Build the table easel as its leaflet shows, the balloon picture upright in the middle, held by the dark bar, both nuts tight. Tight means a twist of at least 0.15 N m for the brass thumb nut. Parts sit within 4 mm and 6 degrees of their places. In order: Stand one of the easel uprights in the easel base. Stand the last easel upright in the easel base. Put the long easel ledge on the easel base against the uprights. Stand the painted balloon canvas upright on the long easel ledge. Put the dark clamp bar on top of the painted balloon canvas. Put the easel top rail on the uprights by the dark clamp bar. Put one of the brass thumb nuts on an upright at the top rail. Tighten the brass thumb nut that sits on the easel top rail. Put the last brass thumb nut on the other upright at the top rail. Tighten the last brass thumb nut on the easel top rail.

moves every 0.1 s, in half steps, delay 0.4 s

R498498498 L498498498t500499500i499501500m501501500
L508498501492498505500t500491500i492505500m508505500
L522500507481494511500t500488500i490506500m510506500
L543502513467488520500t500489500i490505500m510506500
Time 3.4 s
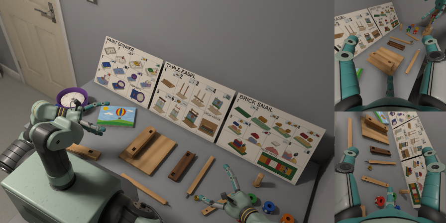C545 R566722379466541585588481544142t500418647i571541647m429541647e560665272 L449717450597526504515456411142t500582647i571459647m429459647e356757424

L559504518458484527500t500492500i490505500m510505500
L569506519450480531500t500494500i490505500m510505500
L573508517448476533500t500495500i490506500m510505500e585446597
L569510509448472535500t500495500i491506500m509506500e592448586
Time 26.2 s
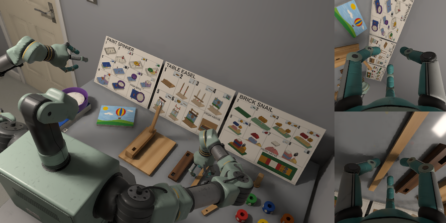C545 R561777431500600500417500555052t500466647i529517647m471517647e571698364 L421672498550557565463447576051t500534646i529483647m471483646e331672444

Rt500504500i496498500m504498500
Rt500512500i489494500m511494500
Rt500512500
Rt500512500i489494500m511494500
Rt500503499i496497498m504498498
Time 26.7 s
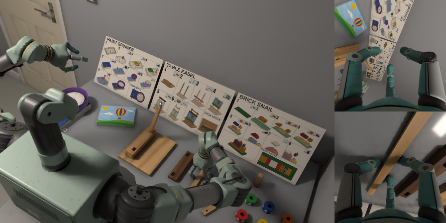C545 R561779431500600500417500555052t500466647i529517647m471517647e570699364 L421672498550557565463447576051t500534646i529483647m471483646e331672444

Rt500508497i490494495m510494495
Rt500514493i484489490m516489490
Rt500518491i482488489m518488489
Ri488489492m512489492
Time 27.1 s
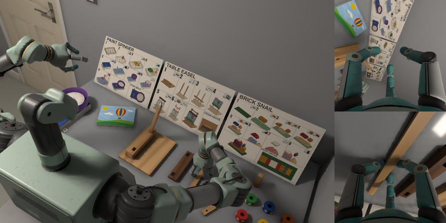C545 R561779431500600500417500555028t500478647i519511647m481511647e570699364 L421672498550557565462447576051t500534646i529483647m471483646e331672444

Rt500518492i489489493m511489493
hold
hold
R500480498
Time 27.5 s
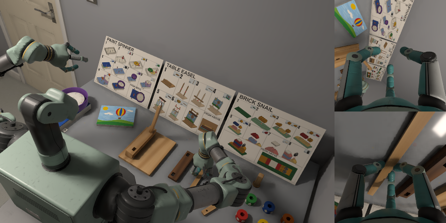C545 R561779431500600500417500555014t500479646i508509642m493509642e570699364 L421672498550557565463447576051t500534646i529483647m471483646e331672444

R502460498
R504438496502502504500
R505424492503506508500
R517404481509518519500
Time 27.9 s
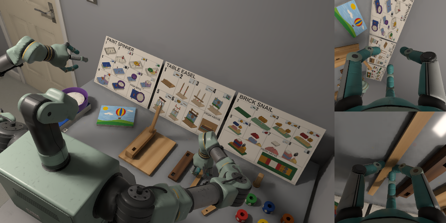C545 R561779431500600500417500555013t500479646i507509642m494509642e570699364 L421672498550557565463447576051t500534646i529483647m471483646e331672444

R526388470514528531500
R536378462519538541500
R535380460517542547500
R528388462515542551500
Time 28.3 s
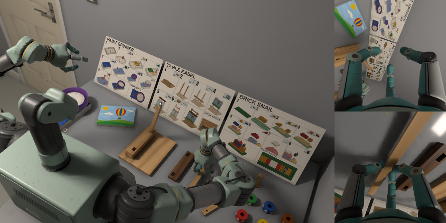C545 R561770431498600501418497557013t500478646i506509642m494509642e574694361 L421672498550557565462447576051t500534646i529483647m471483646e331672444

R516398471514540553500
R499410480512540555500
R483422489508538556500e505498456
R466434496506538558500
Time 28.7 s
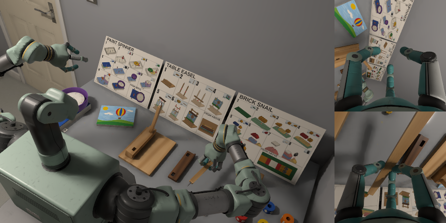C545 R566750425477596513435474571013t500478646i506509642m494509642e580688345 L421672498550557565463447576051t500534646i529483647m471483646e331672444

R450444505504536558500
R439452510502534560500
R433456514500530562500
R431460515498528562500
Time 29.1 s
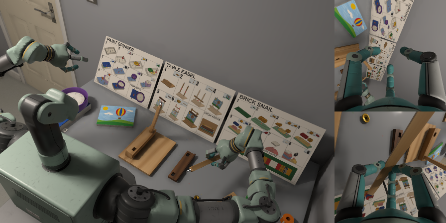C545 R565735423453584527464454581013t500478646i506509642m494509642e581687336 L421672498550557565463447576051t500534646i529483647m471483646e332672444

R427462517496526564500
R421466521494522565500
R412472526492520567500
R398480533492516567500
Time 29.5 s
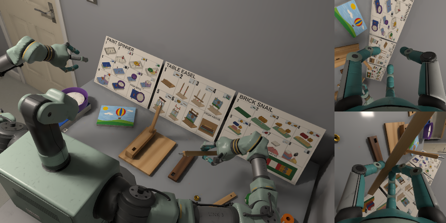C545 R555727425434564539498447584013t500478646i506509642m494509642e580692332 L421672498550557565463447576051t500534646i529483647m471483646e332673444

R386490538490514567500
R377500544490510565500
R369508551490508561500
R365516553492504557500
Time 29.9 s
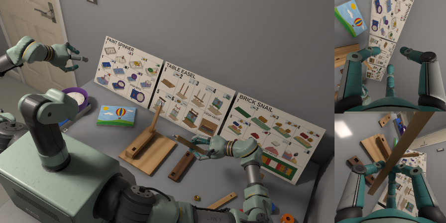C545 R541721429420538547528455585013t500478646i506509642m494509642e577702332 L421672498550557565463447576051t500534646i529483647m471483646e332673444

R365520555491502553500
R365524555493500551500
R369528553493500549500e398596563
R389538545495498540500e401584555
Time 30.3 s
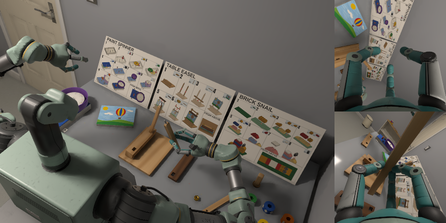C545 R520721437414510550546474585013t500478646i506509642m494509642e569717338 L421672498550557565463447576051t500534646i529483647m471483646e332673444

R416544534496498530500e415566542
R451546519497500516500e442540528
R474540508e463524516
R492524501
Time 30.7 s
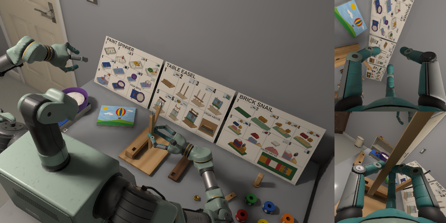C545 R498725447414487550551492586013t500478646i506509642m494509642e553732348 L421672498550557565463447576051t500534646i529483647m471483646e332672444

hold
R500502498
hold
hold
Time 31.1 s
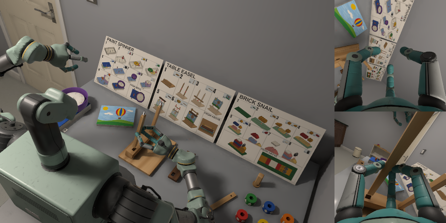C545 R489732451416479550551499586013t500478646i506509642m494509642e545738351 L420672498550557565462447576051t500534646i529483647m471483646e332672444

hold
R502500498
R502504498
R502508498500498500500
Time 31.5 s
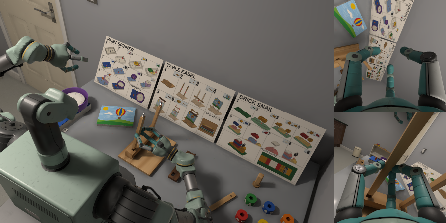C545 R489733451416479550551499586013t500478646i506509642m494509642e545738351 L421672498550557565463447576051t500534646i529483647m471483646e332672444

R500510498
R500512500
R498512500
R498512500
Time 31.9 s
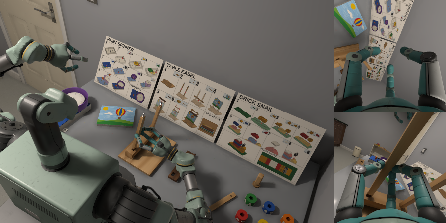C545 R489734451416479550551499586013t500478646i506509642m494509642e545738351 L420672498550557565462447576051t500534646i529483647m471483646e332672444

R498512498
R498512498
R498512498
R498512498
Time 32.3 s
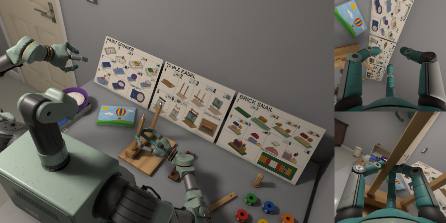C545 R489736451415480549551499586013t500478646i506509642m494509642e544739352 L420672498550557565462447576051t500534646i529483647m471483646e332672444

R498512498
R498512498
R498510498
R498512498
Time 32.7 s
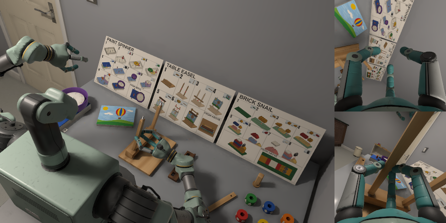C545 R488739452415479549550499586013t500478646i506509642m494509642e543739353 L420672498550557565462447576051t500534646i529483647m471483646e332672444

R498512500
R498512500
R498510500
R498510498
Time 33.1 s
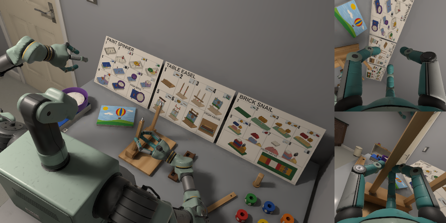C545 R488741452415480549550499586013t500478646i506509642m494509642e542740353 L420672498550557565462447576051t500534646i529483647m471483646e332672444

R498512498
R498512498
R498512500
R498512500
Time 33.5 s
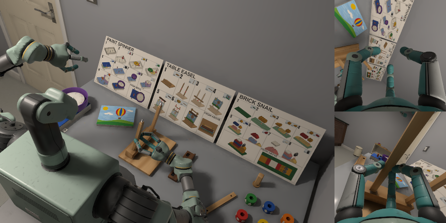C545 R488743452415480549550499586013t500478646i506509642m494509642e541740354 L420672498550557565462447576051t500534646i529483647m471483646e332672444

R498510498
hold
R502496498500500500500
R502496498
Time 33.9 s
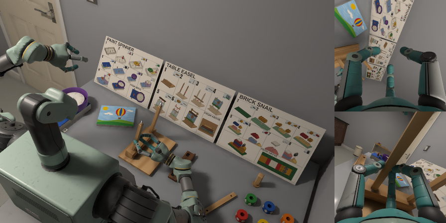C545 R487746452415479549550499586013t500478646i506509642m494509642e539741355 L420672498550557565462447576051t500534646i529483647m471483646e332672444

hold
hold
hold
hold
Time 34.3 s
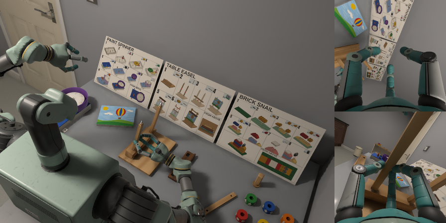C545 R487746452415479549550499586012t500478646i506509642m494509642e539741355 L421672498550557565463447576051t500534646i529483647m471483646e332672444

Rt500513494i494493495m505493495 L502488494505508512500t500506500i505497500m495497500
Rt500504499i498498499m502498499 L504482494508518524500t500514500i512493500m488493500
Rt500499500i501500500m499500500 L505472492512530535500t500519500i517490500m483490500
R500498498500500498500t500498500i502501500m498501500 L507468491515536543500t500515500
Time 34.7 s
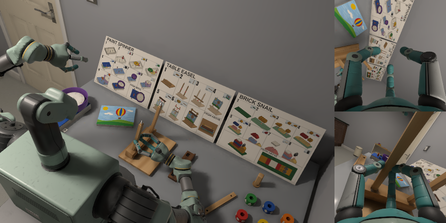C545 R487746452415479549550499586012t500478646i506509642m494509642e540741355 L420672498550557565462447576051t500534646i529483647m471483646e332672444

Rt500497499i503501500m497501500 L507466489517542547500
R504496496t500496499i505502500m495502500 L507466489517544549500
R519492487t500487500i518507503m482507503 L507470487517546549500
R538486473t500490500i518507503m482507503 L505474488517546547500
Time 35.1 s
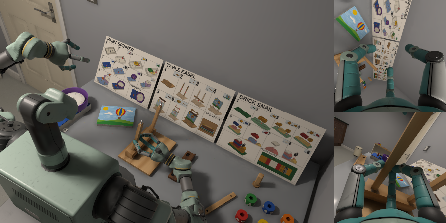C545 R487746452415479549550499586016t500476647i508510643m493510642e540741355 L421669497549562561482438576085t500551646i543475647m457475647e335670447

R559478460506500498500t500495500i515505503m484505503 L505478488517548547500
R571472453511500491500i508502502 L505484486515548545500
R564466462525500478500i504501501 L505494484515550545500
R544464473538500467500m498500501 L505504484513550543500
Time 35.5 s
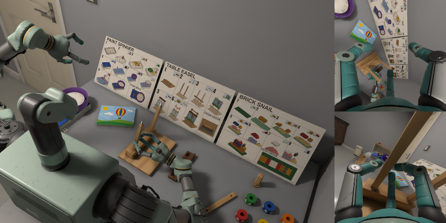C545 R490745451415480549550499586040t500466647i520515645m480515644e542740353 L422665496546569556520431570091t500554646i546473647m454473646e340665451

R525462484547498459500 L503518484513552541500
R515462491551498457500i501500500 L501528484513552541500
R512462493553496456500m499500500 L499540484513554539500
R510462493553494456500 L499548482513554539500
